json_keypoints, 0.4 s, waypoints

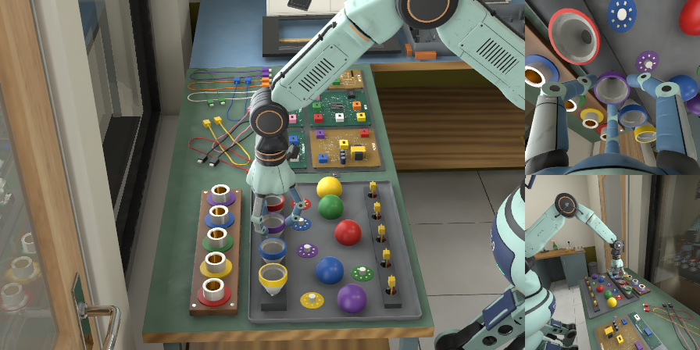R 516 -9 73, 0 0 -100, -49 87 -1, 48, tips 0 -33 146, 28 15 146, -27 16 146. Base. Camera 504 1289 1061, 2 -83 -56, -100 0 -3
{"arm": {"points": [515.9, -8.1, 192.7, 532.9, -38.4, 72.9, 499.8, 21.3, 72.5], "thumb": [0.0, -33.0, 146.5], "index": [27.8, 15.5, 146.4], "middle": [-27.3, 15.9, 146.4]}, "base": [0.0, 0.0, 0.000]}

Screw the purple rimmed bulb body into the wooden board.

{"arm": {"points": [531.0, -30.3, 250.1, 546.7, -52.7, 130.3, 516.6, -8.8, 129.9], "thumb": [0.0, -24.2, 144.0], "index": [16.4, 9.9, 142.6], "middle": [-16.3, 8.9, 142.4]}}
